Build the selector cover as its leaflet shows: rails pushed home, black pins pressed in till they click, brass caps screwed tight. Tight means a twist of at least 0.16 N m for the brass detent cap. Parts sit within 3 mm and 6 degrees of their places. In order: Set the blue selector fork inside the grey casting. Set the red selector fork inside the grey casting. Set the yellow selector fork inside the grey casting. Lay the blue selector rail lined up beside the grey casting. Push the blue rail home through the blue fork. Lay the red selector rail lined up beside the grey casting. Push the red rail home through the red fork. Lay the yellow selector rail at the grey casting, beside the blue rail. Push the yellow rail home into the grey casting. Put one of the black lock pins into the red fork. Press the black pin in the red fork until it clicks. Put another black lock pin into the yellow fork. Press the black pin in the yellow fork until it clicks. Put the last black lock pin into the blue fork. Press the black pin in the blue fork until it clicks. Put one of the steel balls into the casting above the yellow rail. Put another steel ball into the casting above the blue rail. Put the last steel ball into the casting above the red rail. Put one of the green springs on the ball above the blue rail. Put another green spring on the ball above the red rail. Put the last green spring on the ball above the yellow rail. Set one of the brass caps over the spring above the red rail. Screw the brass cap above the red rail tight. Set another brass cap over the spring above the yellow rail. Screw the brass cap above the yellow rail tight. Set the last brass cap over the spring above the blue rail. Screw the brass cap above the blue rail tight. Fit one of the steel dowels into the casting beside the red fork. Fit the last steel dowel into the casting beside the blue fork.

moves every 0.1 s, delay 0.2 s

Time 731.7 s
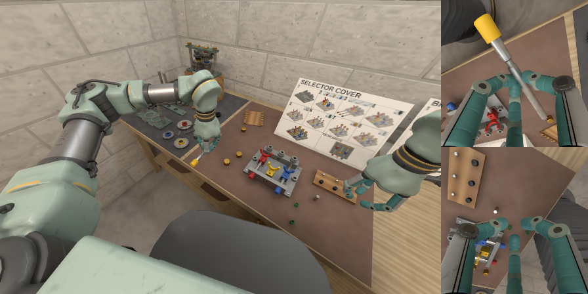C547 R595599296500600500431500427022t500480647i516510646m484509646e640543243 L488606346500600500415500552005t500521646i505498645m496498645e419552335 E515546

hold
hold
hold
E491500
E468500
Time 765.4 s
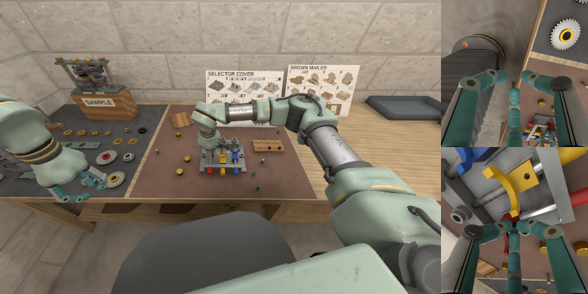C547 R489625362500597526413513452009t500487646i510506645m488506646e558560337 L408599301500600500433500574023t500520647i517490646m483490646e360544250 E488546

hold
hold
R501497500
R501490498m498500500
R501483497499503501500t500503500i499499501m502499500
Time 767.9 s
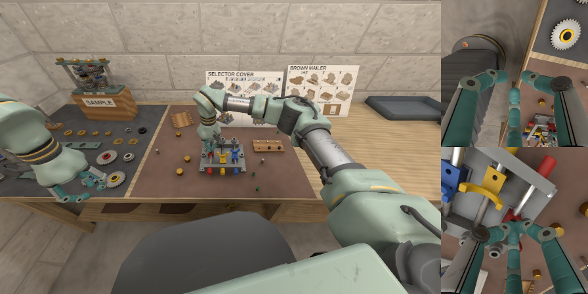C546 R488623363499600500400499500000t500493647i506503646m494502647e555563338 L408599302500600500433500574023t500520647i517490646m483490646e360544251 E488546

R504515502
R503516502
hold
R502516500i482490489
R503514499
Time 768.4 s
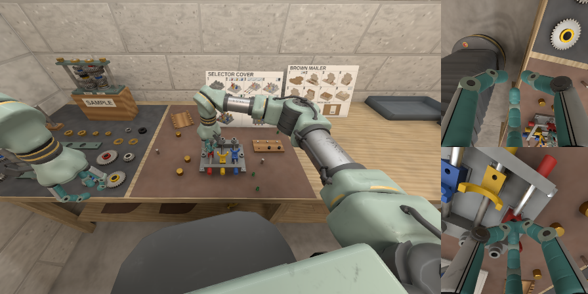C546 R488623364499600501400499501000t500493647i506503646m493502647e555563338 L408599302500600500433500574023t500520647i517490646m483490646e360544252 E488546

hold
R503512498
hold
hold
R502513499
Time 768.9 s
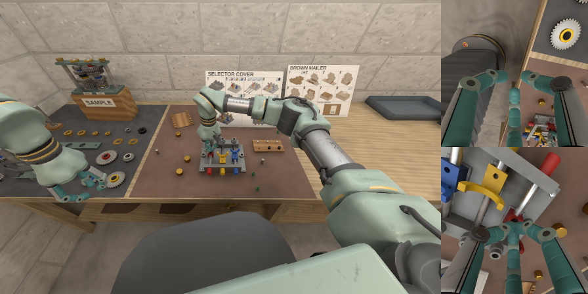C547 R488624364499600501400499501000t500493647i504503645m493502647e555564338 L408599302500600500433500574023t500520647i517490646m483490646e360544251 E488546

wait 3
R502506498
R502500498i484491490
R502499498t500509495i489494494m513494492
Rt500500498i500499498m503500496
Rt500494500i507503501m495504499
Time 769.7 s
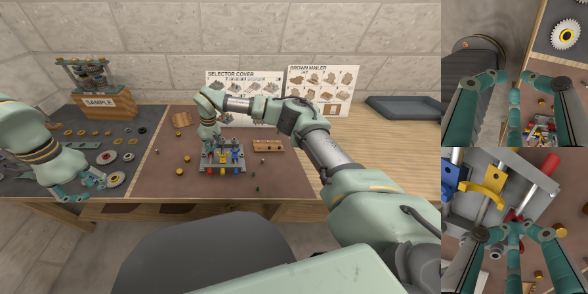C547 R489624364500600500400500501000t500493647i504503645m493502647e554563337 L408599302500600500433500574023t500520647i517490646m483490646e360544251 E488546

Rt500494500i507504501m494505500
Ri506503502m495505501
Ri505502501m496504501
Ri502501500
R501497500t500496500i504502500m494505501
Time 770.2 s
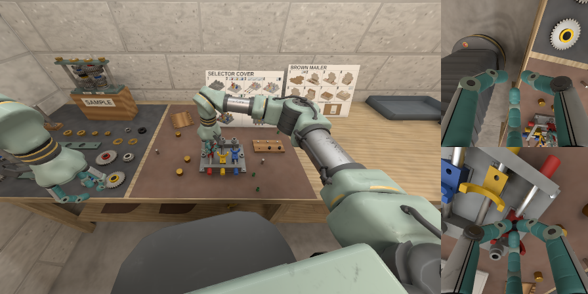C547 R489624363500600500400500500010t500487646i511507646m488506646e555563337 L408599301500600500433500574023t500520647i517490646m483490646e360544250 E488546

R501487500t500494500i505503500m492506501
R504476500501499500500m491507501
R520471502502497500500
R539474505503495499500m497502500
R560483508504494499500m502498500
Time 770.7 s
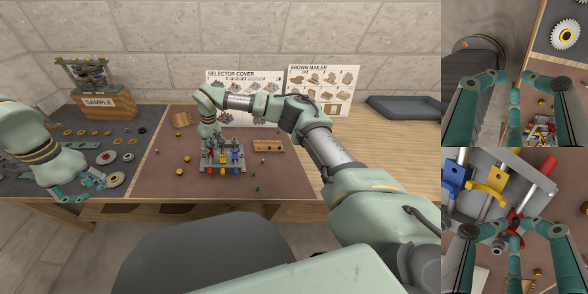C547 R489620363500600501400500500024t500481646i516509646m481512647e555561337 L408599301500600500433500574023t500520647i517490646m483490646e360544250 E488546

R573491510504494498500m504497500
R580498511505493498500
R582500512505493498500m502498500
R582500512505493498500
R582500512504493498500
